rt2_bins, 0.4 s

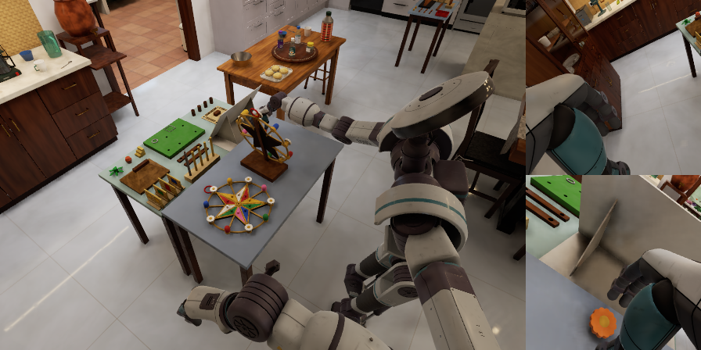R 790 -723 880, 3 1 -100, 97 -23 3, 65, tips 21 15 153, 34 100 155, 9 100 154. L 465 583 1331, 4 1 -100, -100 0 -4, 50, tips 21 -23 153, 34 -93 155, 9 -93 155. Base. Camera 260 801 2085, 22 -66 -71, -95 -30 -2

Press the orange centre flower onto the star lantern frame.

0 138 122 117 128 128 126 116 128 128 128 128 128 128 128 128 128 128 128 128 128 128 128 147 128 128 128 128 128 128 128 128 128 128 128 128
